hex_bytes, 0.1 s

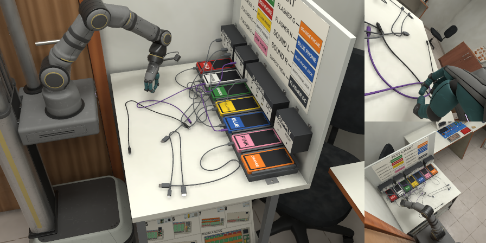R -132 914 1260, 0 100 0, -48 0 -88, 1, tips 14 24 91, 18 39 95, 5 36 63. Base. Camera 1760, -1 65 76, 100 1 0

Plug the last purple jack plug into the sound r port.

806824852800800800FA3800800800800800800800800800800800800
